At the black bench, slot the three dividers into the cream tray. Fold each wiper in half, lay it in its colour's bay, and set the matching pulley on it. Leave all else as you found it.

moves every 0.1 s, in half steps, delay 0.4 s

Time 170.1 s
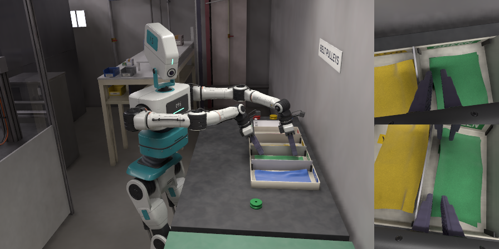C520 R589694662546588491485498401018e505627615 L631695655526596489485493401018e570629724

R494460502 L494460502
R490458501 L490456501
R490458501 L488458501
R492474499 L492474501
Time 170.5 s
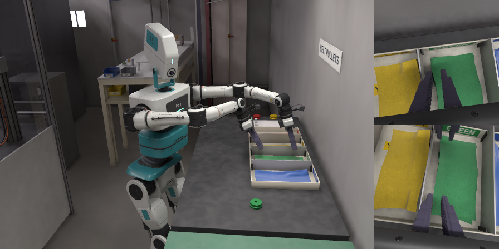C520 R589686663546588491485498401018e505624615 L631687656526596489485493401018e570626725

hold
hold
hold
R494498476500502500504 L498498530504496500505
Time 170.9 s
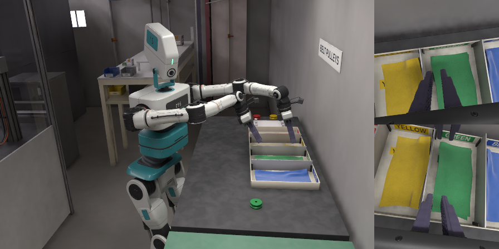C520 R587678663546588491485498401018e504619614 L629678656526596489485493401018e570621726

R485496451500504498508 L496496560506492500511
R484494439502506496500 L495494572506492500500
R484496441502506498512 L493496572506492500517
R484498441500504498500 L495498574506490502500
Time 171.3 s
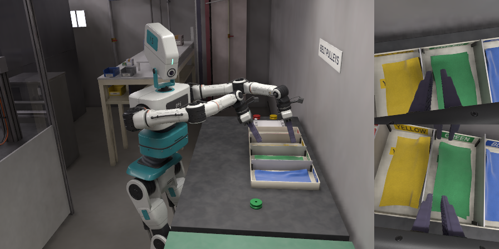C520 R587677662546588491485498401018e504618614 L629678657526596490485493401018e570621726

R484498441500504498505 L495500578506490502500
R484498441500504498500 L493500580504490502500
R484498443500504500500 L491500584502490502505
R486500441500506500500 L490500588500490502500e483498573
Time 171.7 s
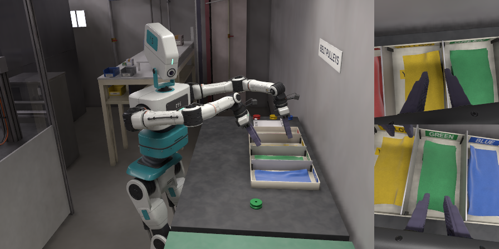C520 R583676649548587490481500402030e500617603 L628677673527596496491498400035e571620738

R486500439500506500505 L490500592500490502503
R484502437498506498500 L490502596500490502500
R484502435498506498503e468496462 L490502598500490502500
R486502435500506500500e466494464 L489502602502488502500
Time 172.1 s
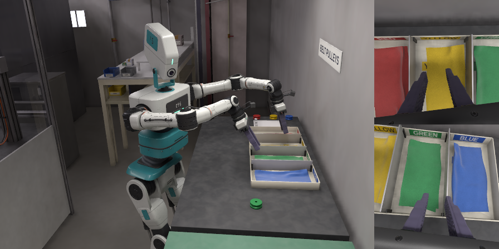C520 R579676635549586489477500403035e492617590 L626677693526597500500500400040e568620756

R486500433500506500503 L487502603502488502505
R484502433498506498500 L487502605500490502500
R484502433498506498503 L487502607500490502503
R486502433500506498500 L487504609500490502500
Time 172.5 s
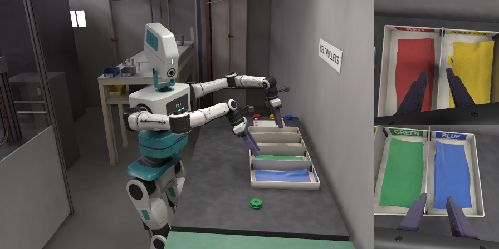C520 R576676622550586486473500404043e487617583 L624677712525597501507499400043e564622769

R486504431500506498503 L487504607502490502500
R486504431498506500500 L487504605502490502500
R484504433498506500503 L487506605500488502505
R486506435500506498500 L487506605500488502500
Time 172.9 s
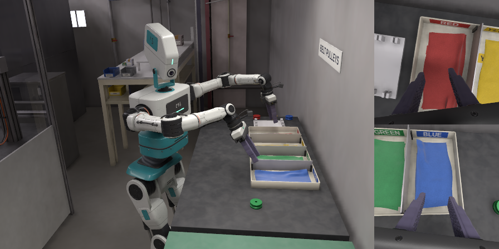C520 R572676608550585484469500405049e479618575 L622678736524597503515499401051e554624784

R486506437500506498503 L487506603502490502503
R488506437498506498500 L488506599502490500500
R488506439498506498503 L490506596500488500503
R488506441500506498500e473500486 L490506592500488502500
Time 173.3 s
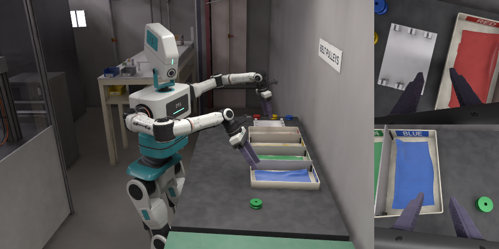C520 R569677593550584481465500406055e471619569 L619679759523597505523499403056e544627796

R490506443500506498503 L490508588500490502500
R490508445498506498500 L491508582502490500500
R489510449498506500503 L491508578502490500505
R491510453498506500500 L492508570500490502500e486508505
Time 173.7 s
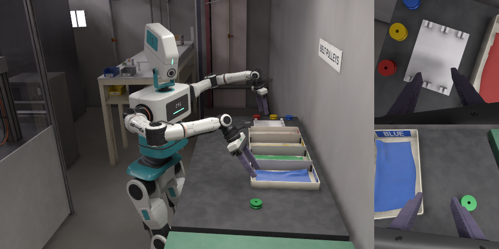C520 R566679579551583479461500408061e463621565 L617680781521597506531499405062e534630802

R493510457500506498503 L494510564500488502503e490510503
R495510460500506498500 L494510556502488500500
R494512464498506498500 L495512550502490500500
R496524468 L497524546500492500500
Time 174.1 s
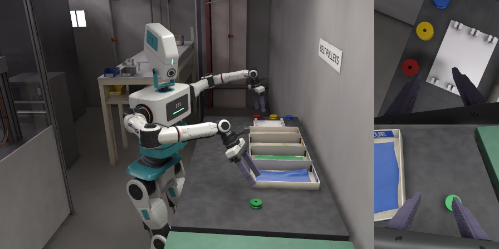C520 R564681567550583476457500410067e458622562 L615682799520598508538500408067e529630805

R500538470500502500500 L497536540500494500500
R504548474500504500500 L498546530500496500500
R503552482e504516500 L501552520500496500500
R501548492e502506498 L499550512e498504502
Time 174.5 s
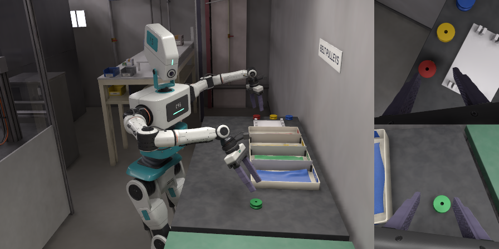C520 R562683559551582473453500412070e455624561 L614684811519598509545500411070e527632806

R500542498e504514500 L500542502e496506500
R500536500 L500536500e498506500
R500530500 L500530500
R500520500 L500518500
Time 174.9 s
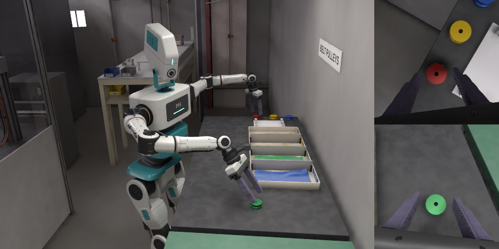C520 R562694554550582472452500412070e455628561 L613695817518598510549500413070e527631807

hold
hold
hold
hold
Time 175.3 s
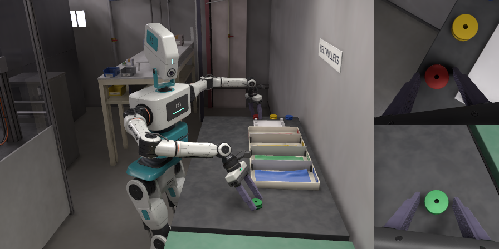C520 R562701554550582472452500412070e456631561 L613702817518598510549500413070e526632807

R500500500500500500470 L500500500500500500470
hold
hold
hold
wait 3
